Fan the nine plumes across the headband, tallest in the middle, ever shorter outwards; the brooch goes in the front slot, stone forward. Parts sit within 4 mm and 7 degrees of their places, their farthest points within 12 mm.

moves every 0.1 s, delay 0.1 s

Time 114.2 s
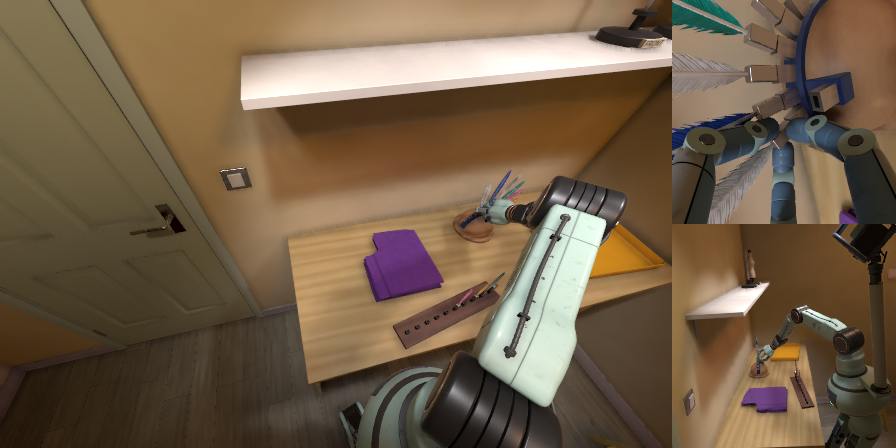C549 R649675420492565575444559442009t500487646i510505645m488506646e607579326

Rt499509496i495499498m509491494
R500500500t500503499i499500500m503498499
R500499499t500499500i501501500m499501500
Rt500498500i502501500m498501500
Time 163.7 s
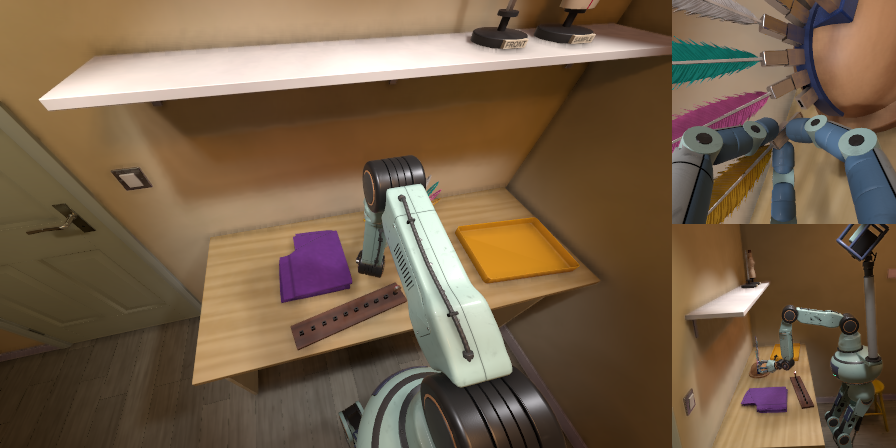C549 R547683411526528593495596473009t500487645i510505645m489506645e531579344

R501500503499500500500
R501499504499499500500
R502499505499499500500
R502500505499499500500
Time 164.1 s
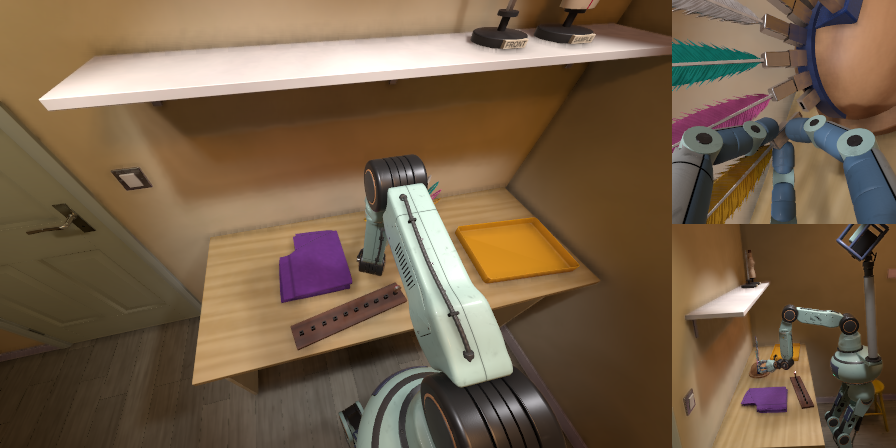C549 R547682412525529592495596472008t500487645i510505646m489506645e531579344

R503500504499499500500
R503501503499500500500
R503502502498500500500
R502502501
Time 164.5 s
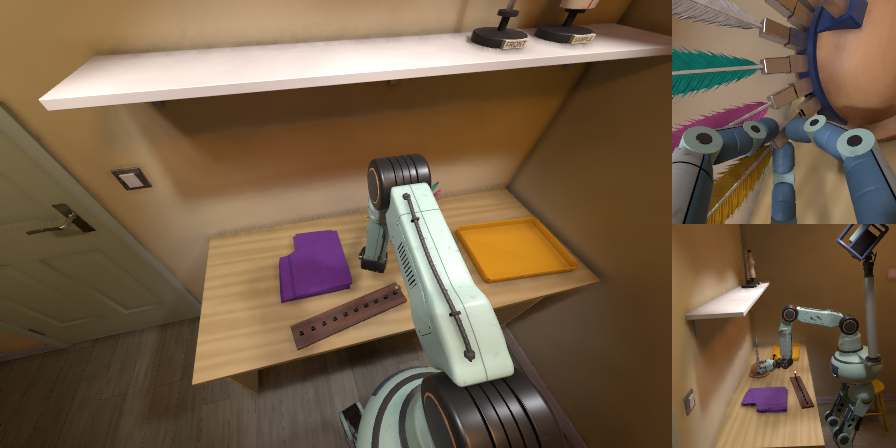C549 R548683414525530592496595470008t500487645i510505646m489506645e533578344

R502501501499501499500
R503502502498501499500
R504503502497501499500t499511495i498498499m510489493
R500500500500500500500
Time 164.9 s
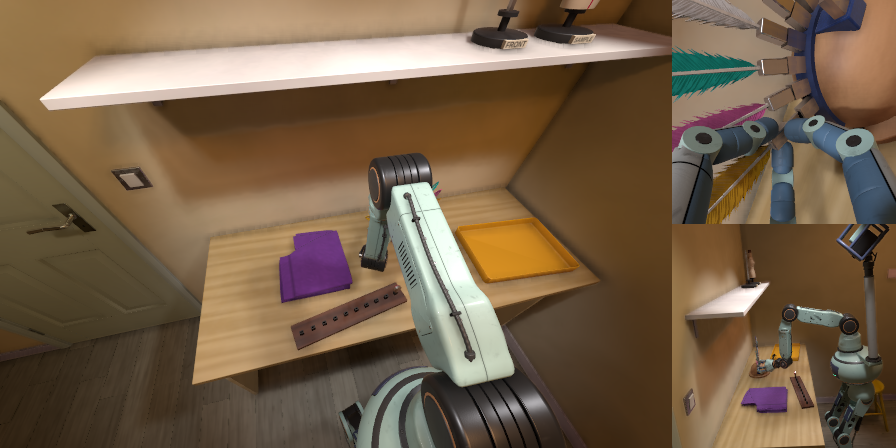C549 R549683415525532591497595468008t500486645i509504645m488505645e533578344

R499500500500501500500
hold
R500499500500500500500
hold
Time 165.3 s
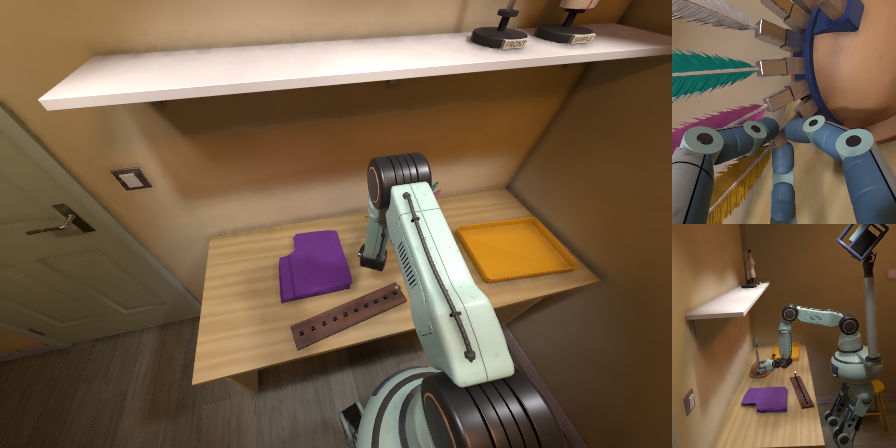C549 R549683414526533591496594467008t500487646i509504646m488506645e533577344

R500500500
R499500500499500500500
R496498499
R494496498
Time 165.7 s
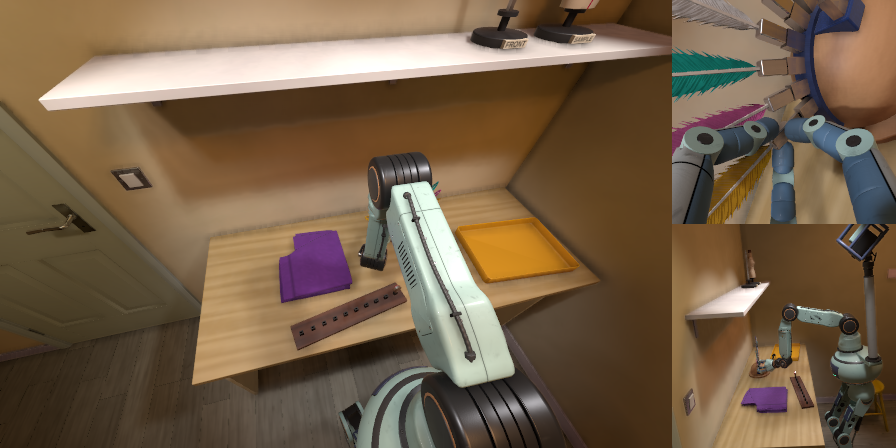C549 R549683414526533591496594467008t500487645i509504646m488506645e533577344

R496497499
R499499500
R500500500500501500500
hold
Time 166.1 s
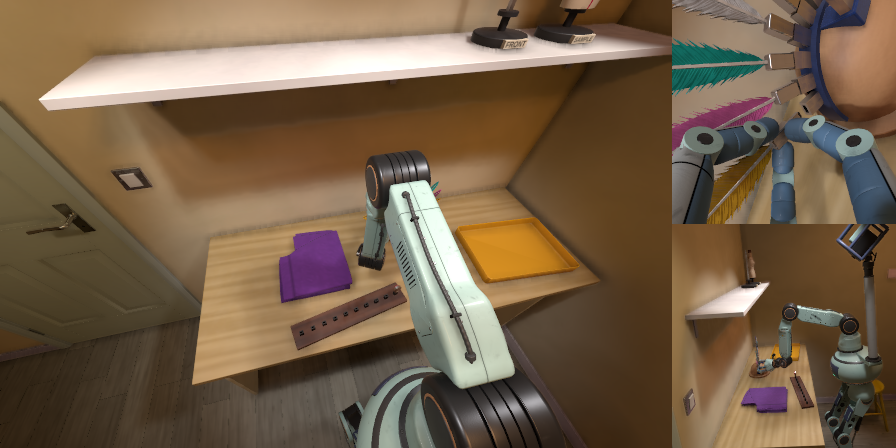C549 R547682414526533591496594467008t500487645i509504646m488506645e531576343

hold
hold
R502501500501500500500
R503502500502501500500
R504502501
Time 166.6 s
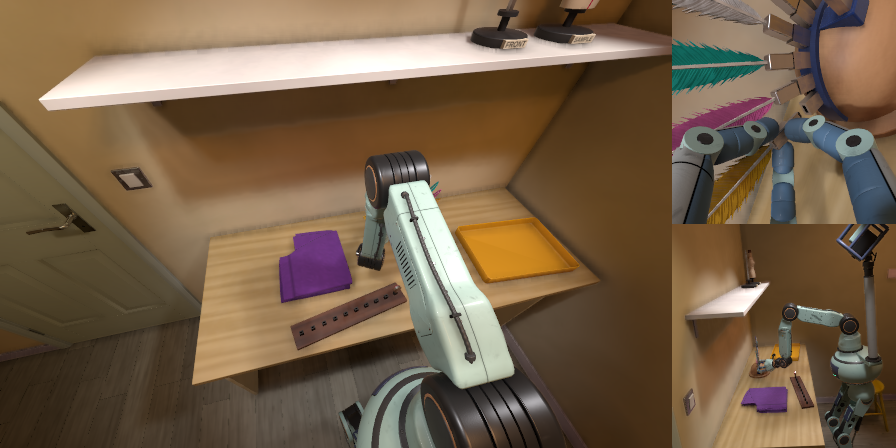C549 R547682414527533591496594467008t500487645i509504646m488506645e531576343

R503502501499501500500
R503502501
R502501501498501500500
R503502501498501500500
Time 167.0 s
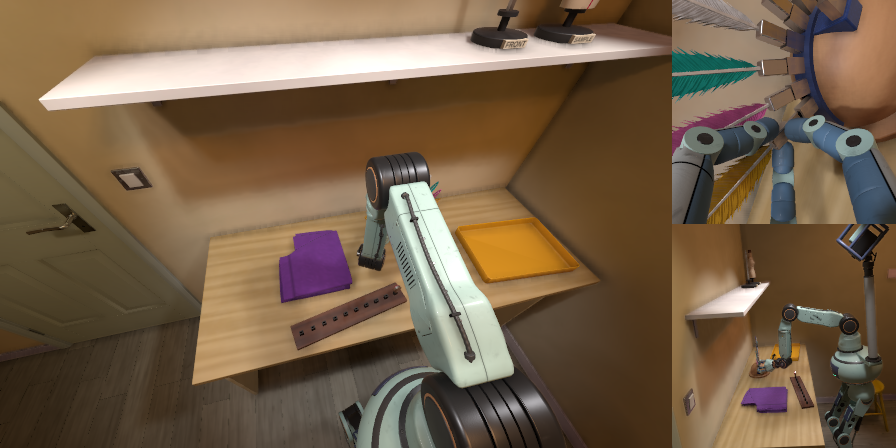C549 R549683414528533590496594467008t500487645i509504646m488506645e532577344

R503502502498501499500
R504503502498501499500
R504503502498501499500
R505503502
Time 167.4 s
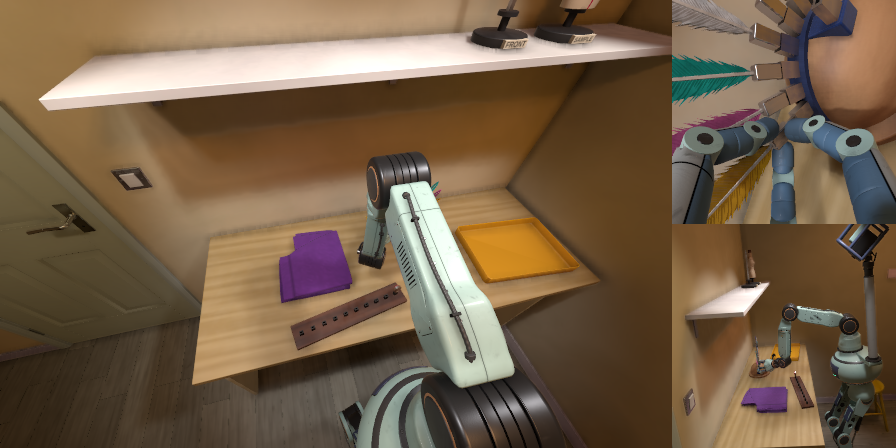C549 R550684415530535589496593464008t500487645i509504646m488506645e532577344

R504503502499501500500
R503502501
R501501501499500500500
hold
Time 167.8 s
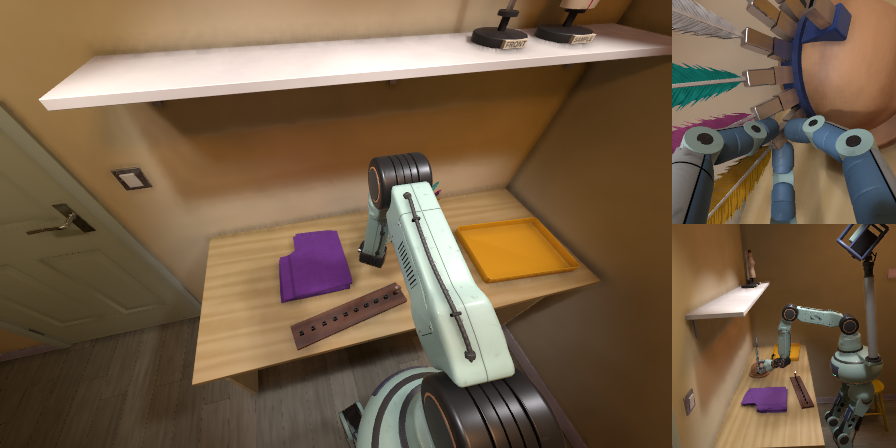C549 R552685415531536588496593463008t500487645i509504645m488506645e533577344

R501500500t499510495i498500499
Rt499508496i499500499m509491494
Rt500503499m503496498
R500500499t500499500i501500500m499500500
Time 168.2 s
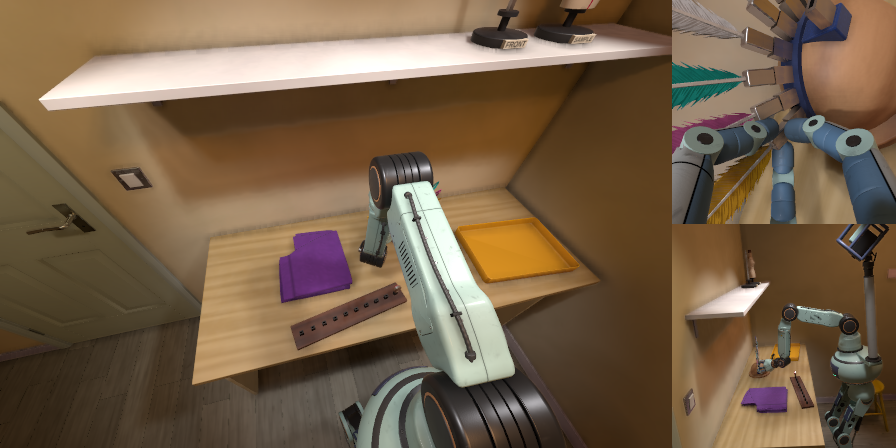C549 R552685415531537588496593462008t500487646i509504645m488506645e533577344

Rt500499500m499500500
hold
hold
R499498494
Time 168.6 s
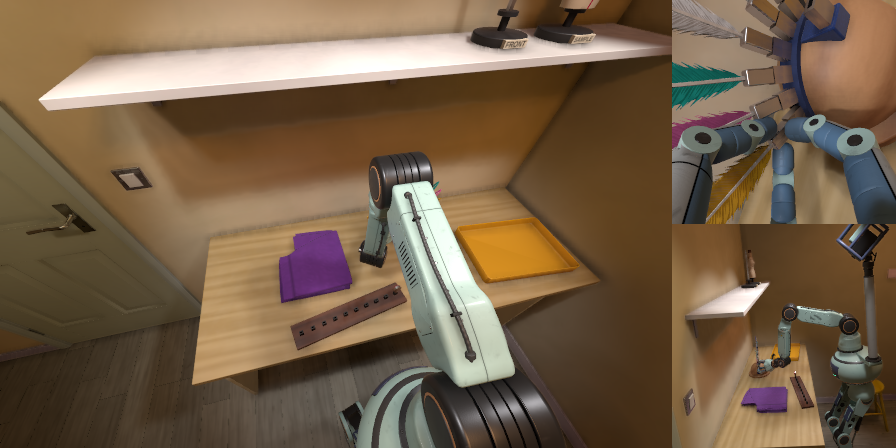C549 R552685415531537588496593462011t500485646i510504645m487507646e533577344

R498496487
R497494479
R497493475t500496500i506504501m496502500
R498494477501502501500t500495500i508505501m496503500
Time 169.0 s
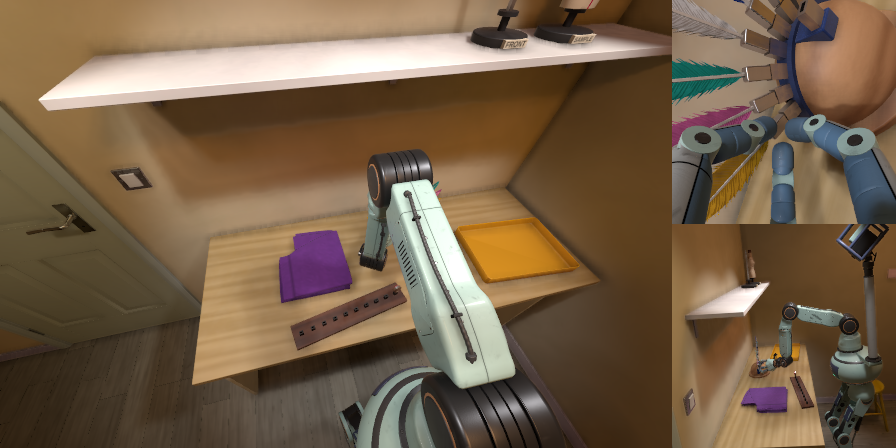C549 R551684410531537588496593462011t500485646i510504645m487507646e532575343

R499497483502505501500t500495501i507505501m496503501
R499499488504509503500m497502501
R499500490506513505500i502502500
R500501492507516506500t500499500m499501500
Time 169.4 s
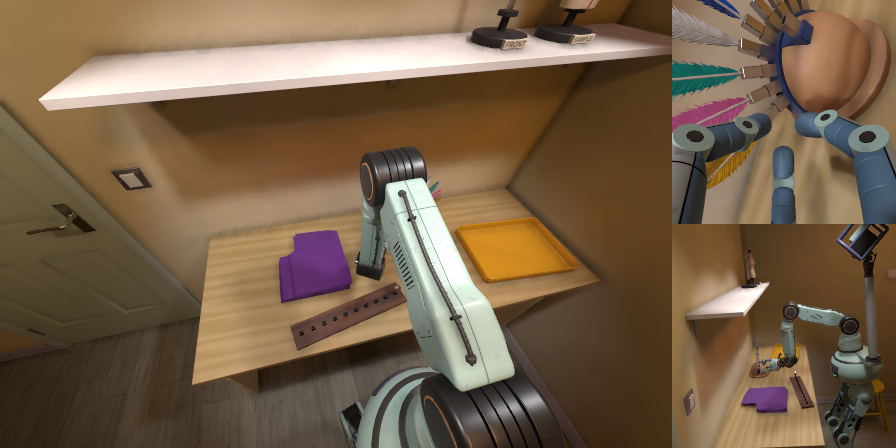C549 R550682402536535587491593466023t500480647i517509646m483509646e528574342

R500501492507516506500i501501500
R499501492508517506500
R499501492508517506500
R500501492507517506500
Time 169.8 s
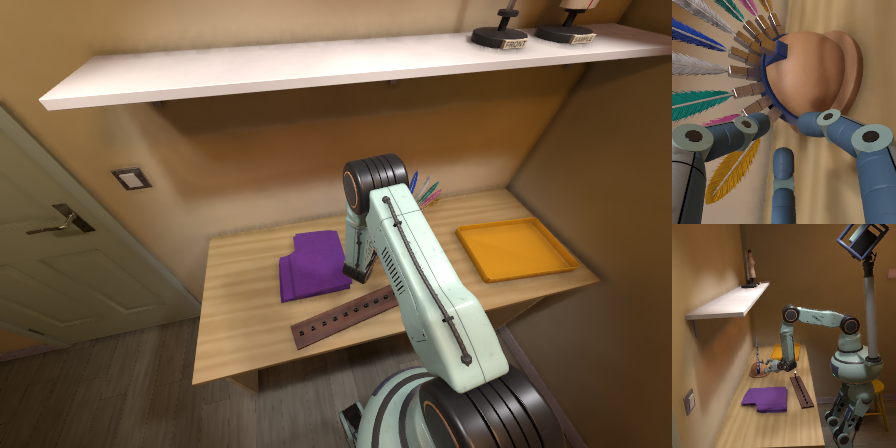C549 R551682398552530580475595480026t500479647i518510646m482510646e520577340

R500501492507517506500
R499501493507516506500
R499501493508517506500
R499502493508517506500
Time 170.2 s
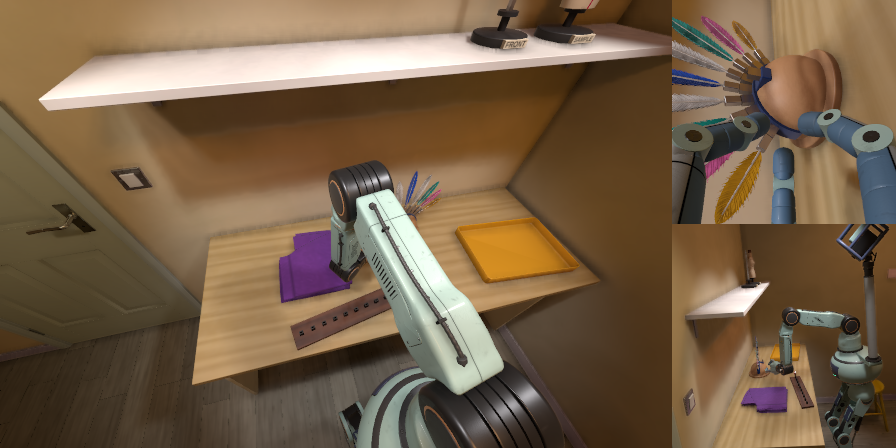C549 R551682394568528568464593498026t500479647i519510646m482510646e514580339

R499502492507517506500
R500501492507516506500
R500501492507516506500
R499501492507516506500
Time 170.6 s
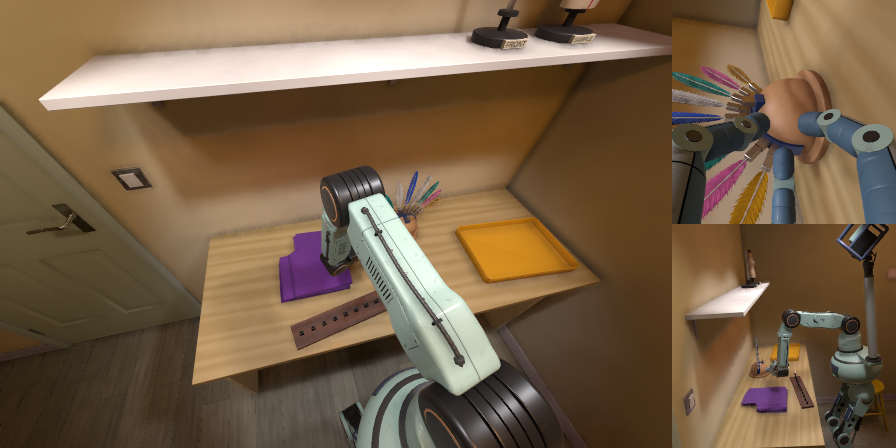C549 R551683390580528553457588518026t500479647i519510646m482510646e510582338

R499501491507517506500
R500501491508517506500
R500501492508517506500
R500501492507517506500
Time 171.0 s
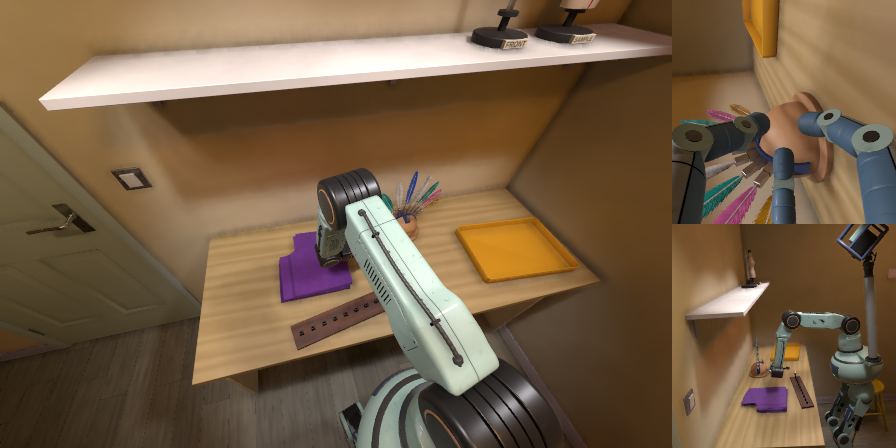C549 R552684386588531535456581539026t500479647i519510646m482510646e509583338

R500500492507516506500
R499500492507516506500
R499501492507517506500
R500502492507517506500
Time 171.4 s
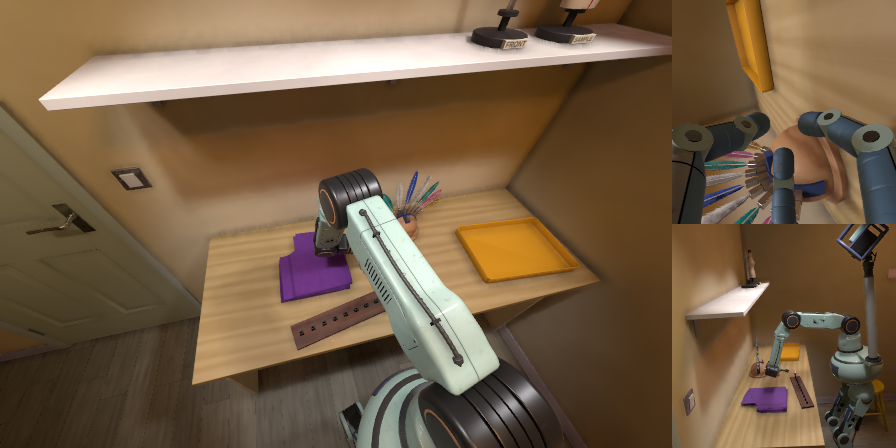C549 R551684382592536517461572558026t500479647i519510646m482510646e510583338

R500501492507517506500
R500501492507516506500
R500501492507516506500
R500501492507517506500
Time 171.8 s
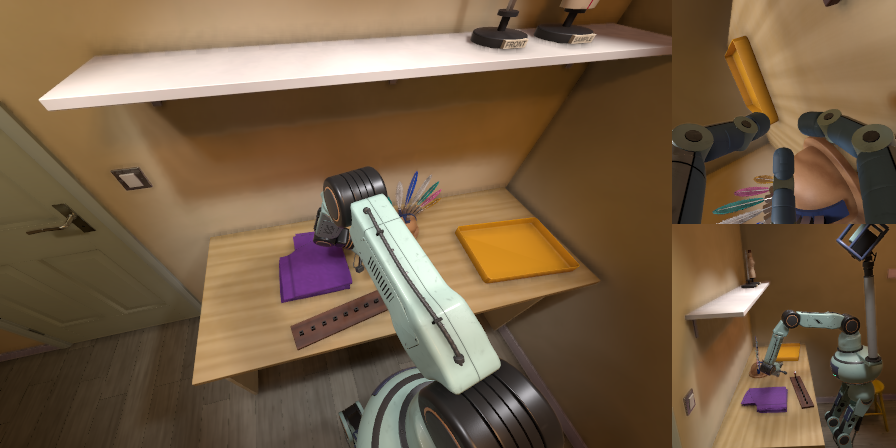C549 R551685378590544498471562573026t500479647i519510646m482510646e512583339

R499501493507517506500
R499501493507517506500
R500501493507517506500
R500501493507517506500
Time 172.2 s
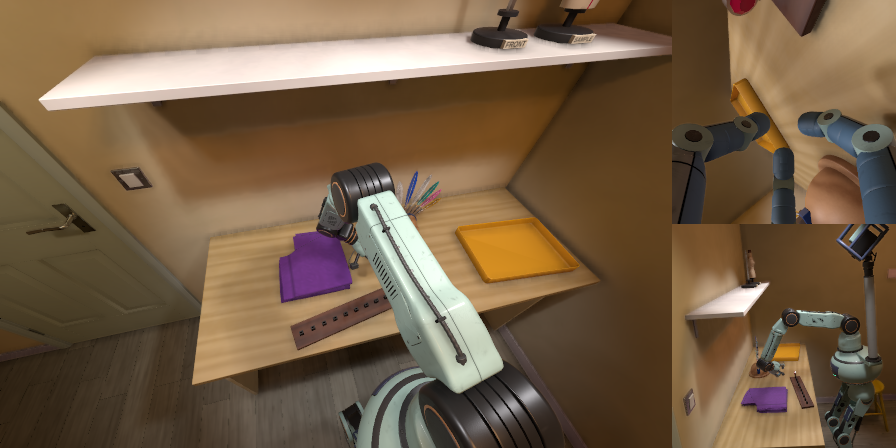C549 R551686374583553482486551585026t500479647i519510646m482510646e516581340

R499501493507517505500
R499501493506517505500
R499500494506517506500
R500500495507517506500
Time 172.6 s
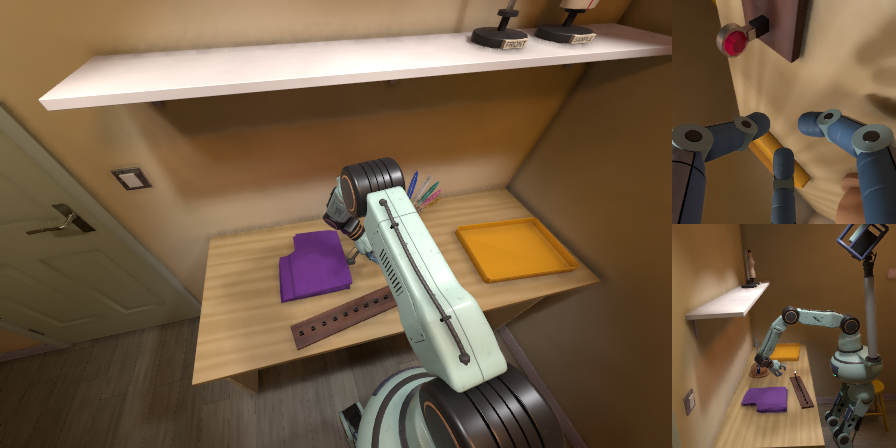C549 R550687370572562468505542591026t500479647i519510646m482510646e520578341

R500501495506517506500
R500501495506518505500
R500501495506518505500
R500501495506517506500
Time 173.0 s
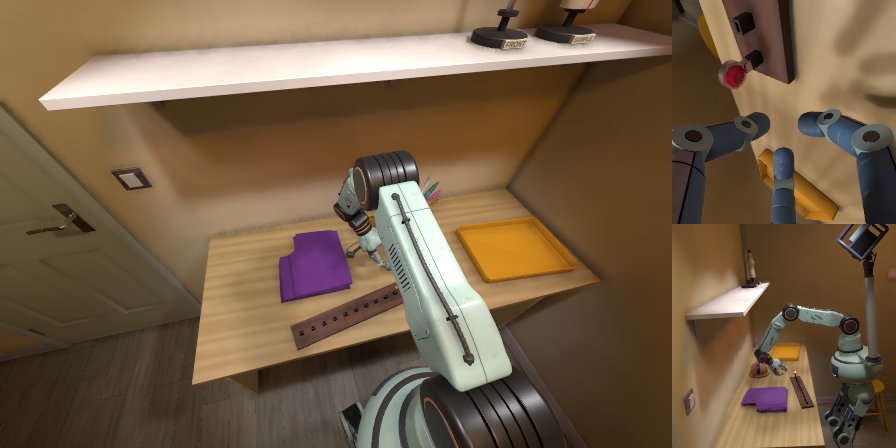C549 R550687367557571458525534591026t500479647i519510646m482510646e526575342

R500501494506517506500
R500501494507517505500
R499501495506517505500
R500501495506516505500
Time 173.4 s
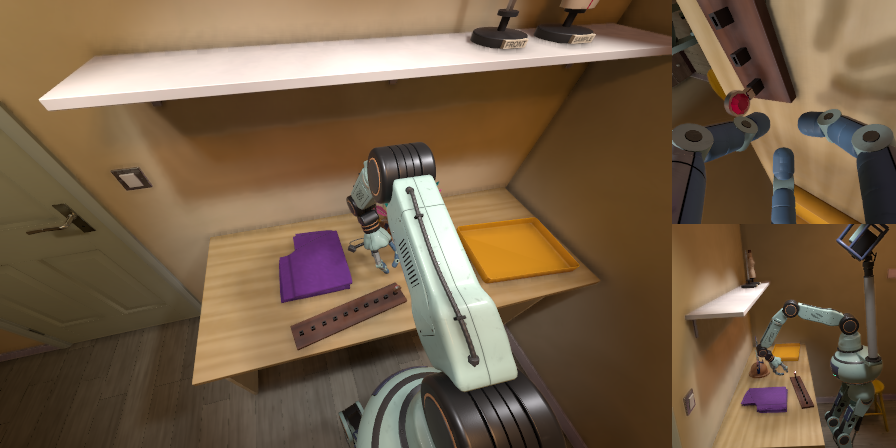C549 R549688365539579453545528585026t500479647i519510646m482510646e533570342

R501501495505515504500
R501502495503511503500
R501504494502506502500
R503510487
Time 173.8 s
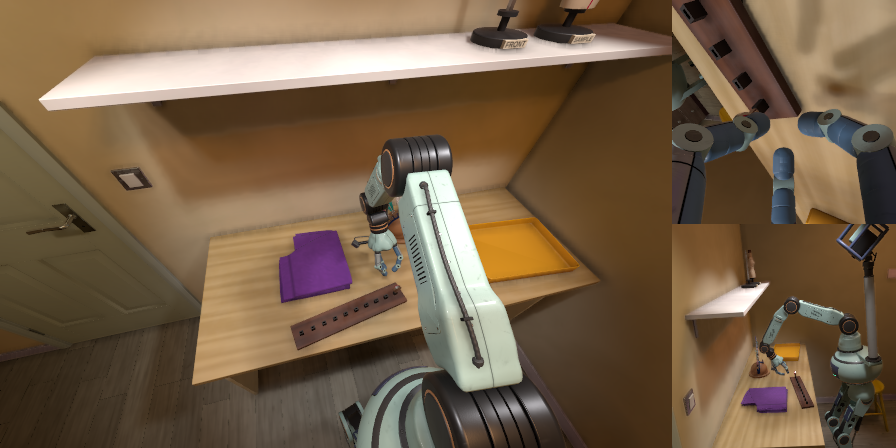C549 R549689363524584452561525575026t500479647i519510646m482510646e538567341

R505516481501501501500
R506516482
R506513487500500500500
R503507493
